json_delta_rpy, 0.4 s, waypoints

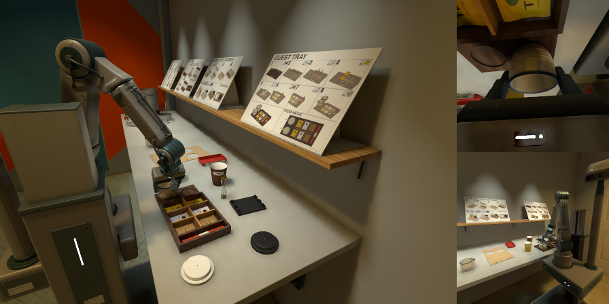R 29 -270 813, 51 3 -86, -5 100 0, 77. Base. Camera -744 -148 1264, 83 -42 -37, -45 -89 2

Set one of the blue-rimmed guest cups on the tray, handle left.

{"arm": {"position": {"x": -0.1, "y": 0.5, "z": 0.1}, "rotation": {"roll": -0.1, "pitch": 0.0, "yaw": 0.0}, "grip": 0.89}, "base": {"forward": 0.1, "left": 0.0, "turn_left": 0.0}}
